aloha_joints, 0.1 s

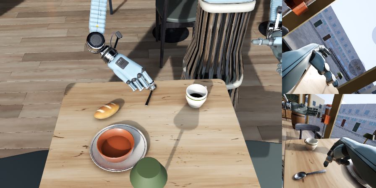R joints 1 68 -34 72 -32 54 93, 342 -348 102, -21 33 -92, 73 68 8, 11, tips 17 64 127, 17 114 127, 7 70 81, -9 63 71, -20 61 63. L joints -24 17 -23 114 2 12 100, 389 60 272, 34 -93 15, -94 -34 -2, 108, tips 16 -23 126, 25 -155 127, 7 -155 127, -11 -156 122, -28 -156 103. Torso joints 513. Camera 1153 -354 826, -72 -1 -69, 1 100 -3
[-0.417, 0.305, -0.399, 1.995, 0.033, 0.212, 1.753, 1.00, 0.016, -0.023, 0.126, 0.025, -0.155, 0.127, 0.007, -0.155, 0.127, -0.011, -0.156, 0.122, -0.028, -0.156, 0.103, 0.020, 1.189, -0.585, 1.257, -0.557, 0.935, 1.619, 0.11, 0.017, 0.064, 0.127, 0.017, 0.114, 0.127, 0.007, 0.070, 0.081, -0.009, 0.063, 0.071, -0.020, 0.061, 0.063, 0.513]

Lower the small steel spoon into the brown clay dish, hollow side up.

[-0.417, 0.305, -0.399, 1.994, 0.033, 0.213, 1.754, 1.00, 0.016, -0.023, 0.126, 0.025, -0.155, 0.127, 0.007, -0.155, 0.127, -0.011, -0.156, 0.122, -0.028, -0.156, 0.103, 0.096, 1.188, -0.654, 1.208, -0.622, 1.058, 1.606, 0.10, 0.016, 0.063, 0.126, 0.017, 0.114, 0.127, 0.007, 0.069, 0.081, -0.009, 0.063, 0.071, -0.020, 0.061, 0.063, 0.513]
